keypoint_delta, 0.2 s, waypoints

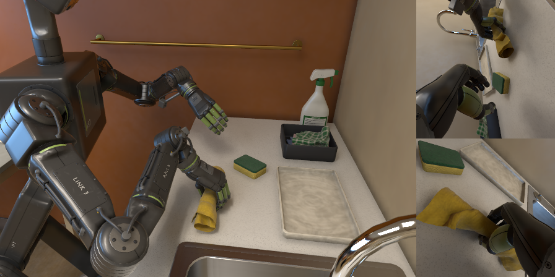R 12 559 703, -1 100 5, 100 1 -8, 13, tips 16 36 122, 21 64 125, 4 64 124, -13 61 122, -28 63 109. L 32 452 955, 65 75 5, -17 9 98, 35, tips 15 -22 124, 21 -72 125, 4 -72 125, -13 -72 121, -28 -74 109. Base. Camera 1483, 0 46 89, 100 0 0

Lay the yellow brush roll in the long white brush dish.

R498498500517500499491500501t501510497i500492498m500498499r500500500l500500500 L500500500499501504501500495t500500500i500500500m500499499r500500501l500500500 B500500500
